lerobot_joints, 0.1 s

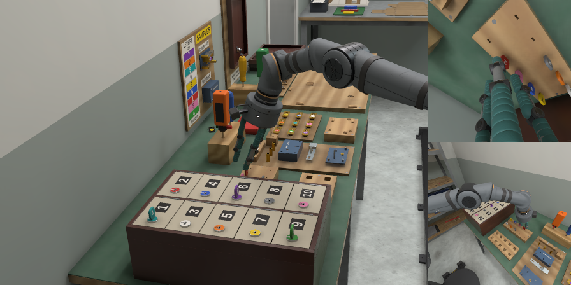R joints -37 72 75 35 -3 64 31, 706 -200 75, 33 1 -94, -94 0 -33, 36. Torso joints 791. Base. Camera 315 1107 755, 31 -85 -41, -95 -32 -6
{"j1.pos": -37.2, "j2.pos": 72.3, "j3.pos": 75.2, "j4.pos": 35.4, "j5.pos": -3.3, "j6.pos": 63.7, "j7.pos": 31.1, "grip.pos": 28, "t1.pos": 791.1, "forward.pos": 0.0, "left.pos": 0.0, "turn_left.pos": 0.0}

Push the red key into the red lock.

{"j1.pos": -35.5, "j2.pos": 70.4, "j3.pos": 76.6, "j4.pos": 34.5, "j5.pos": -3.1, "j6.pos": 63.0, "j7.pos": 31.4, "grip.pos": 28, "t1.pos": 791.1, "forward.pos": 0.0, "left.pos": 0.0, "turn_left.pos": 0.0}
